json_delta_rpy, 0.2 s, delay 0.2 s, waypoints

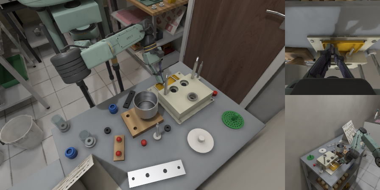R 554 231 51, 56 3 -83, -5 100 0, 7. Base. Camera 990 -92 609, -56 27 -78, 50 86 -6

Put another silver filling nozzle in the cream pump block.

{"arm": {"position": {"x": 5.1, "y": 0.6, "z": 0.2}, "rotation": {"roll": 0.1, "pitch": -0.1, "yaw": 0.0}, "grip": 0.00}}
